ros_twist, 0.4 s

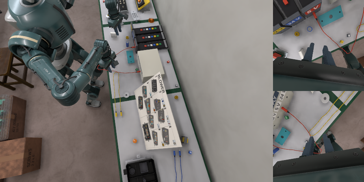R 389 -157 185, 12 -5 -99, -42 -91 0, 28. L 398 159 183, 14 -6 -99, -43 -90 -1, 28. Base. Camera 558 -589 948, 1 35 -94, 100 7 3

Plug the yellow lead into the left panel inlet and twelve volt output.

right_twist: {linear: {x: 0.001, y: 0.001, z: -0.002}, angular: {x: 0.00, y: 0.00, z: 0.00}}
right_gripper: {position: 0.028}
left_twist: {linear: {x: 0.000, y: 0.000, z: 0.000}, angular: {x: 0.00, y: 0.00, z: 0.00}}
left_gripper: {position: 0.028}
cmd_vel: {linear: {x: 0.008, y: -0.071}, angular: {z: 0.000}}
